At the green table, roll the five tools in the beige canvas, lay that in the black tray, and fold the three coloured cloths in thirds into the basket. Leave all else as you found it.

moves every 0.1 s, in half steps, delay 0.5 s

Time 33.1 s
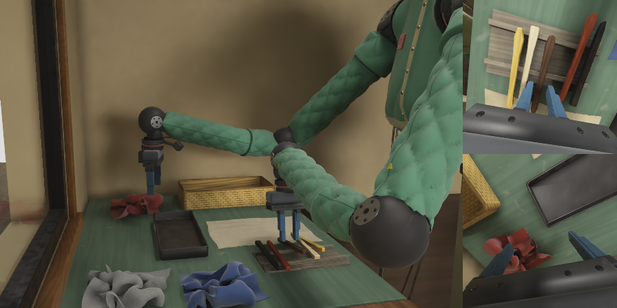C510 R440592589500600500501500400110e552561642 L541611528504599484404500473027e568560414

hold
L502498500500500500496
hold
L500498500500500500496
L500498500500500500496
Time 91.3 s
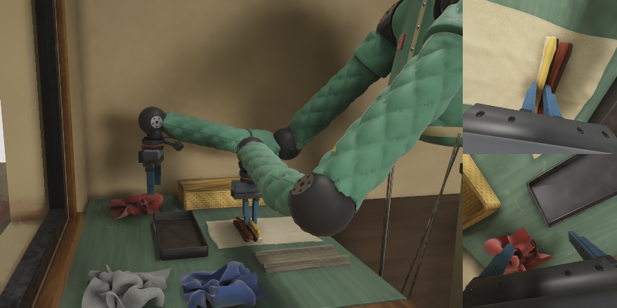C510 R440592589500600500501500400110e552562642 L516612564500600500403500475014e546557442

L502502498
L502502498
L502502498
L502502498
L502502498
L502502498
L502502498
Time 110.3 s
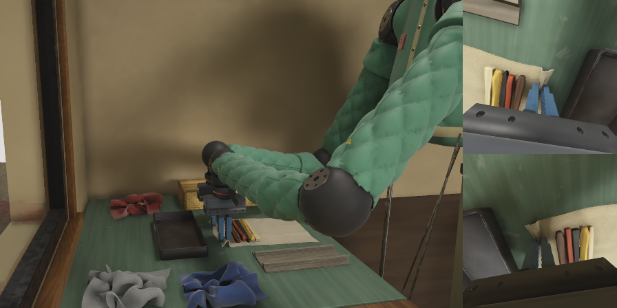C510 R490615574500600500597500524007e589581650 L497616541500600500403500476007e548551426

R510484504498500508500 L512484501498500508500
R512484503498500508500 L512484501498500508500
R512486503498500506500 L512486501498500508500
R512488501498500506500 L512488501498500508500
R514488501498500508500 L514490503498500508500
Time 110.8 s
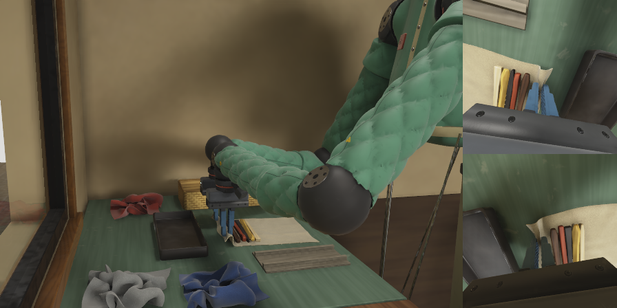C510 R492611575497600499597503524007e591581652 L499611542498600499403498476007e548550425

R516488503498500508500 L516490503496500508500
R516490503498500508500 L516490503496500508500
R514490503498500508500 L516490501498500508500
R516492503498500508500 L516492501498500508500
R516492503498500510500 L516492501498500508500
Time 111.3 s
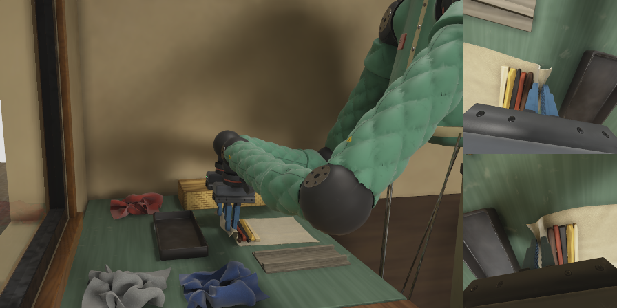C510 R495608575491600497597509524007e595581656 L502608542491600498403491476007e548550425

R516494503498500510500 L516492503498500510500
R516494503498500510500 L516494503496500510500
R516494503498500508500 L516494503496500510500
R516494501498500508500 L514494501498500508500
R510496502498500506500 L512496499
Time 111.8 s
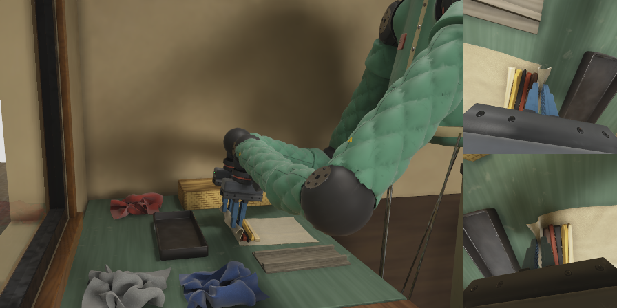C510 R499606576484599496596517524007e601581660 L506606543484599496404483476007e549551424

L506498500500500502500
hold
hold
hold
hold
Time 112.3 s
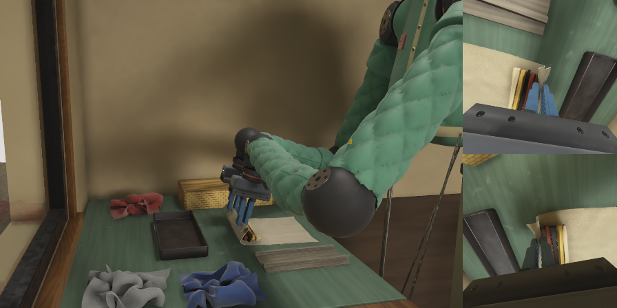C510 R502605577476597494594525524007e607580663 L509605544476597494406475476007e550552425

R504490500500500502500 L504490498498500502500
R506484500500500504500 L506484498498500504500
R508482500500500506500e506502496 L506482500498500506500
R508486500498502506500e508504498 L506484500498500506500
R510486502498502506500e508502502 L510484500498500506500
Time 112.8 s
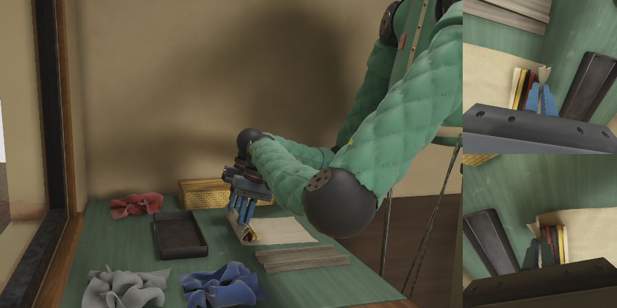C510 R502605578475597494594526523007e607580663 L510605544475597494406475476007e550552425

R510486504498500506500 L512486501498500506500
R512488501498500506500 L512488501498500506500
R514492501498500508500 L514492501498500508500
R516494501498500508500 L516494501498500508500
R516496503500500508500 L516496501496500508500
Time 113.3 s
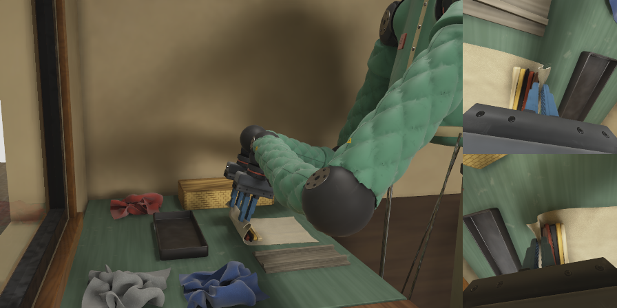C510 R504602578471596493593530523007e610581664 L511602544471596493407471477007e549551425

R516498503498500510500 L516500501496500508500
R516502503498500510500 L516502503498500510500
R518506503498500510500 L518504503498500510500
R516506501498500510500 L518504501496500510500
R512502501 L512504499498500506500
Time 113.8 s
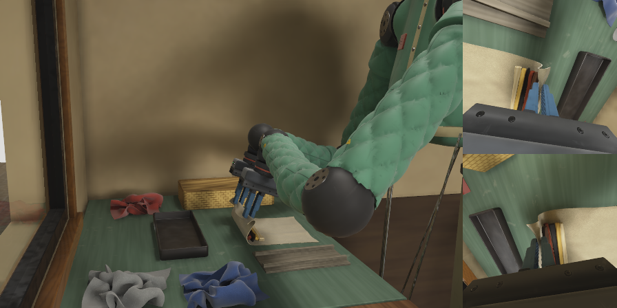C510 R507600578465593491591536522007e615580667 L514600545465593491409464477007e549552426

hold
hold
hold
R502498498
hold
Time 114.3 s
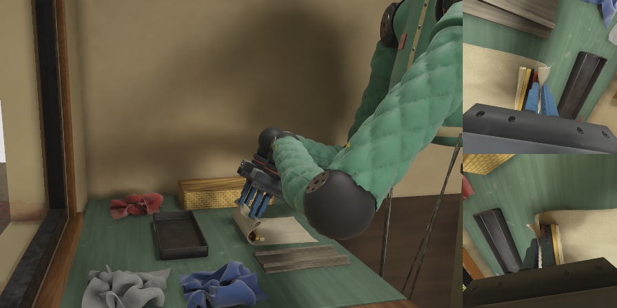C510 R511602579458590490587544522007e622579671 L518601546458590489413456478007e550554427

hold
hold
hold
hold
hold
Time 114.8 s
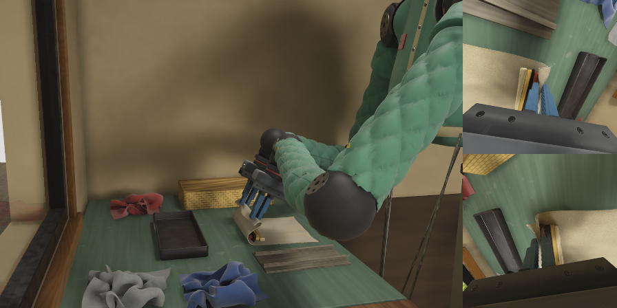C510 R511602579457590490587544521007e622579671 L518602546458590489413456478007e550554427

hold
hold
hold
hold
R504498500 L504498500
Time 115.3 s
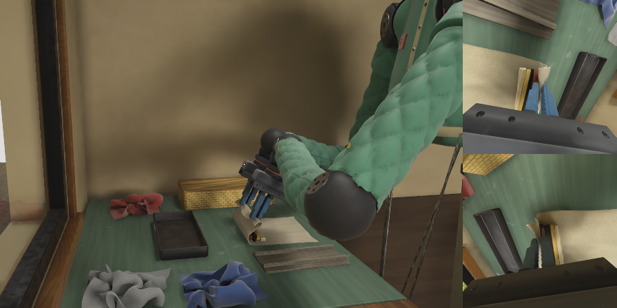C510 R511602579457590490587544521007e622579671 L518602546458590489413456478007e550554427

R510504502498500504500 L510502502498500504500
R516510503498500508500 L518508501498500508500
R518512503498498510500 L522512503498500510500e502504506
R518512501498498510500 L520514503498500510500
R518514503498500508500 L516514501498500508500
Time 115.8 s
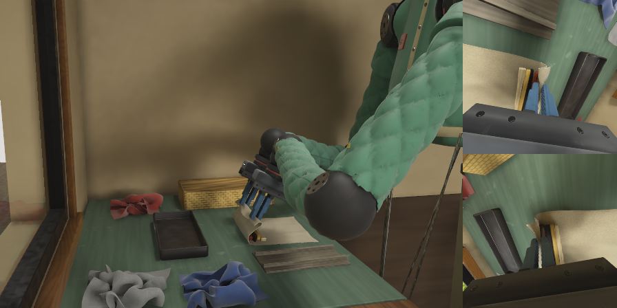C510 R511602579457590490587544521007e623579671 L518602546458590489413456478007e550554427

R516516501498500508500 L516516501498500508500
R512514501498500508500 L514514501498500508500
R510514502498500506500 L512514501498500506500
R510512502498500506500 L508512500498500506500
R508508500498500506500 L506508500498500506500
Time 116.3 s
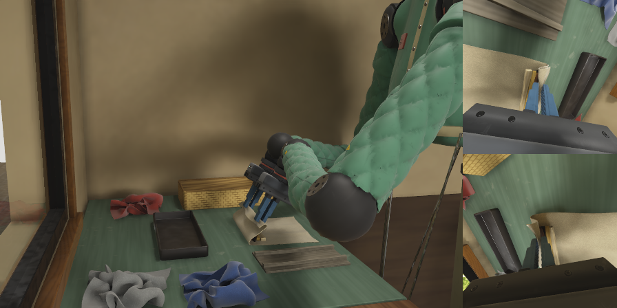C510 R515605580451587488584550521007e631577674 L522605547451586488416450479007e551556429

R506506500 L506506500
R504504500500500504500 L506504500500500504500
L504502498
hold
hold
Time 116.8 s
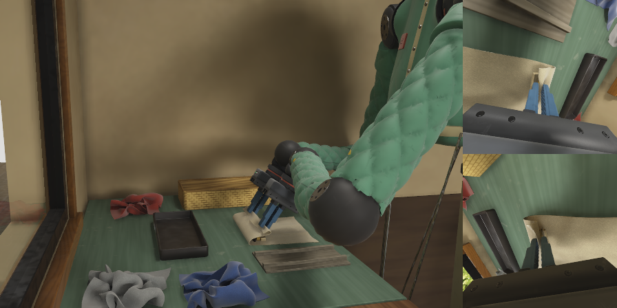C510 R517609581446583486581555520007e637576676 L524609548446583486419444480007e553558430

hold
hold
hold
hold
hold
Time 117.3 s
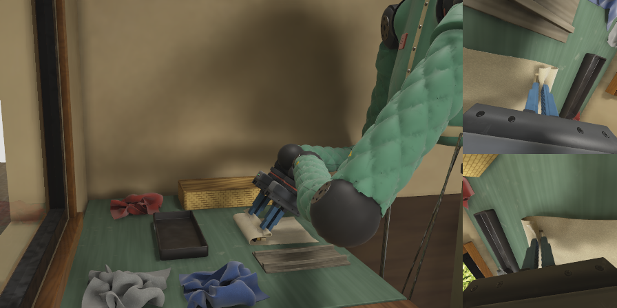C510 R518610581445582486579557520007e638576676 L525610548444582486421443480007e553558431

R502498500500502500507 L502498498500500500507
R502498500500502502515 L502498498500500500514
hold
R504494498
R506494500 L506496500
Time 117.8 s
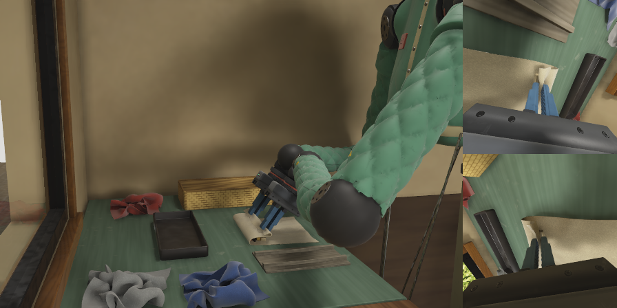C510 R518610581445582486579557520007e638576676 L525610548444582486421443480007e553558431

R510494500500500500504 L510494502500500500504
R514494501500500498500e504502498 L514492501
R518490503 L518490503500500498500
R522488503502500496500 L522488503500500496500
R524486503502500494504 L524486503502500494504
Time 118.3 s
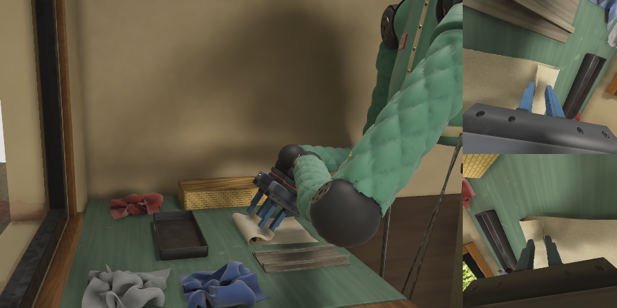C510 R518610581444582486579558520022e639576676 L525610548444582486421443480021e553558431

R522486503502500492500 L522486503502500492500
R520486503504500492500 L518486503502500492500
R520484503504500490500 L518484503504500490500
R518484501503500488504 L518484501503500488504
R516484501503500486500 L518484501503500486500e496496498
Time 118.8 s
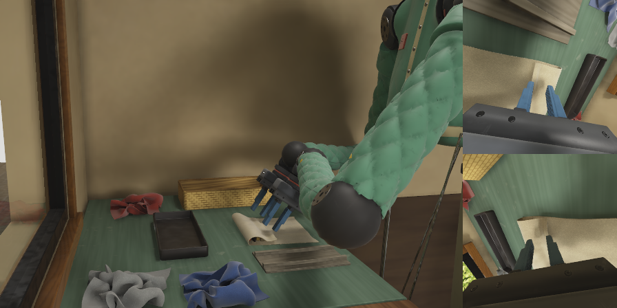C510 R522608583446583487581555520030e641575677 L530608549447583486419445480029e554560432

R514482501503500486500 L516484501503500486500
R510486502502500490500 L508486502
hold
hold
R502498498 L504498498
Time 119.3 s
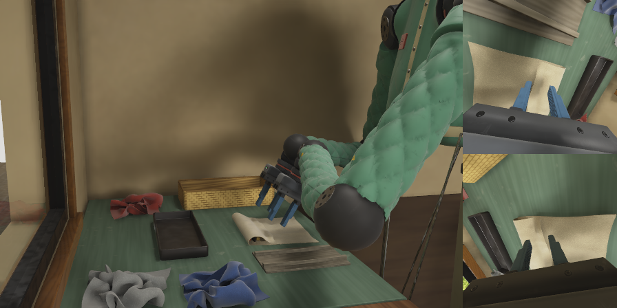C510 R527605584455589489586547521034e639575679 L535605550455589489414454479033e555560431

hold
hold
hold
L500500498
hold
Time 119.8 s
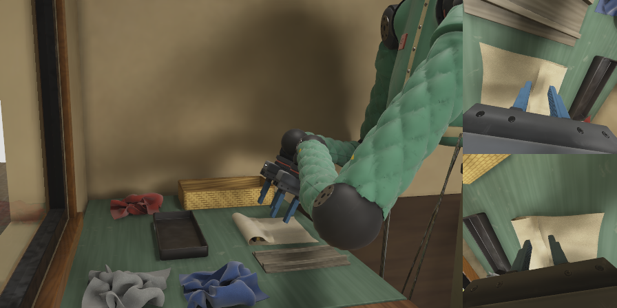C510 R528603584459591490588542521034e637575679 L536603551459590489412457478033e554560432

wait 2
R492498496504500494515 L494498494504500492516
R482498493505500486529 L484498493505500484530
R473498489505500482500 L478498491505500480500
R474500491505500480517 L478498495505500480520
R476500493505498480500 L480498493505500482500
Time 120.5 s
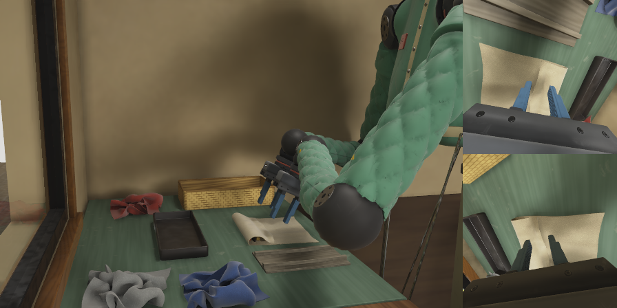C510 R528603584459591490588542521034e637575679 L535604551459590489412457478033e555560431

R478500493505498482512 L480500493505500482512
R478500493505500480500 L480502493505500480500
R476502493507502478511e438514457 L476502493507500476511
R476504491507500476500 L474504491507500476500
R475506489505500476504 L474506491507500476504
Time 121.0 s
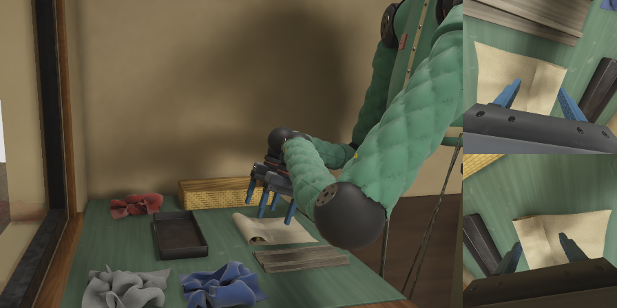C510 R522604582473596494593527523075e623578673 L530604549474596493407473477075e555558428

R480506493505500480500 L480508493505500482500
R488508497503500486500 L488510497503500488500
R496512498 L496514498502500494500
R500516498 L500516500
R502522498 L502520498
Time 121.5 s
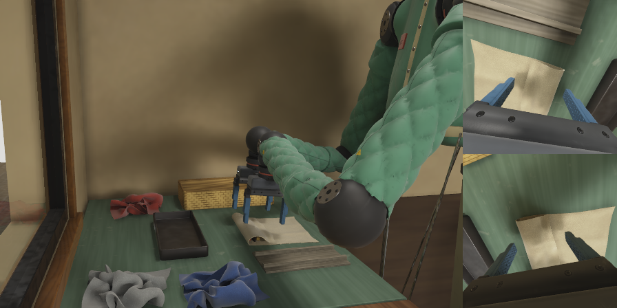C510 R515606580493600499597507524102e609581664 L523606547494600499403494476102e554556426

R500526498 L502524498
R500526498 L502526498
R500522500 L502524500
R502516500 L500518500
R502510500 L500510498
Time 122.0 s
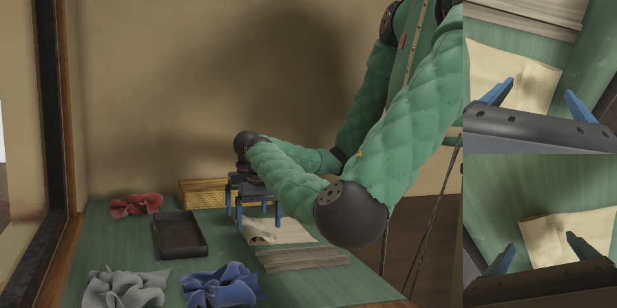C510 R513610580500600500597500524102e606581661 L521610547500600500403500476102e555557426

L502504498
hold
hold
R502498498500500500497 L500496500500500500497
hold
